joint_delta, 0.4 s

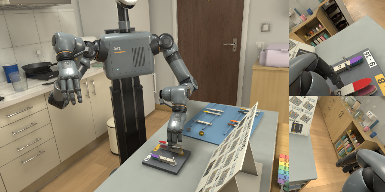R joints 19 38 9 138 41 -114 28, 480 -301 324, 0 1 -100, 100 0 0, 96, tips 17 -13 122, 29 106 123, 6 107 125, -18 107 121. L joints 17 25 -35 108 24 -67 14, 553 61 61, 0 -4 -100, -84 54 -3, 4, tips 17 -31 124, 25 -59 125, 6 -44 69, -13 -41 61. Torso joints 707. Base. Camera 1334 -260 596, -91 24 -34, 28 96 -7

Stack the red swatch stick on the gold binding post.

R500500500499500500500500t500500500 L497499498493497510498496t502496499i499504499m500500501r500500500 B500500500
